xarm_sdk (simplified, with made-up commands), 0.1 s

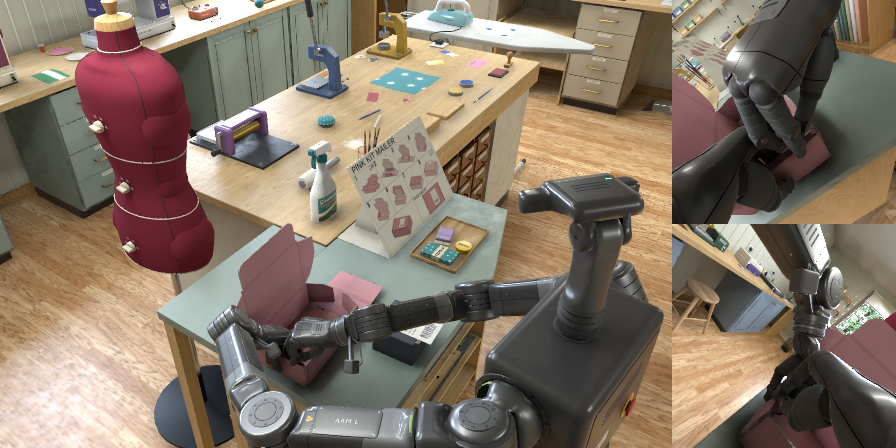R 507 162 921, 36 13 -92, 75 55 37, 0, tips 14 51 118, 22 53 126, 4 50 125, -12 47 122, -27 49 109. L 553 171 871, -7 -1 -100, -11 99 0, 3, tips 14 -39 123, 19 -57 125, 4 -57 124, -12 -55 120, -28 -55 109. Base. Camera -193 717 1920, 58 -57 -58, -71 -70 -2
right.set_servo_cartesian([506.9, 162.1, 921.4, 158.2, 6.0, 123.8])
right.set_gripper_position(0)
right.move_thumb(14.1, 50.8, 118.4)
right.move_index(22.3, 52.6, 126.4)
right.move_middle(3.6, 50.5, 125.1)
right.move_ring(-12.4, 47.1, 121.8)
right.move_little(-27.0, 49.1, 108.9)
left.set_servo_cartesian([553.3, 171.1, 871.4, 180.0, -4.3, -173.6])
left.set_gripper_position(29)
left.move_thumb(14.1, -38.7, 123.1)
left.move_index(18.6, -57.4, 124.7)
left.move_middle(4.2, -56.7, 123.8)
left.move_ring(-12.0, -55.3, 120.3)
left.move_little(-27.7, -54.7, 109.0)
base.move(0.0, 0.0, 0.0)

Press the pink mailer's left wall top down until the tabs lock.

right.set_servo_cartesian([506.7, 160.4, 915.5, 160.0, 5.9, 123.8])
right.set_gripper_position(2)
right.move_thumb(15.8, 43.3, 122.3)
right.move_index(20.9, 43.8, 123.5)
right.move_middle(4.5, 47.1, 124.3)
right.move_ring(-12.4, 47.0, 121.8)
right.move_little(-27.1, 49.1, 108.9)
left.set_servo_cartesian([553.1, 170.2, 871.3, 180.0, -4.4, -173.6])
left.set_gripper_position(0)
left.move_thumb(17.9, -71.2, 105.5)
left.move_index(19.5, -40.3, 117.6)
left.move_middle(4.7, -48.9, 120.1)
left.move_ring(-11.5, -50.5, 118.2)
left.move_little(-27.7, -54.6, 109.0)
base.move(-0.1, 0.0, 0.0)
